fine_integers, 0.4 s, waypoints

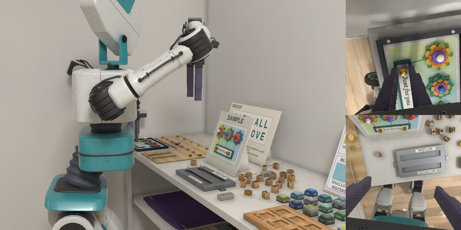R 371 31 304, 0 0 -100, 0 -100 0, 128. L 174 581 19, 0 0 -100, 96 28 0, 21. Base. Camera 60 -1370 448, 16 98 -15, 99 -16 0
37125,3109,30412,-31405,10,-8,12800,17367,58094,1905,18821,25140,-52,2126,0,0,0

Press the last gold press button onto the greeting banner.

37122,3103,30421,-31404,9,-11,12800,17751,57620,3455,18810,25140,-47,2063,-15,0,0
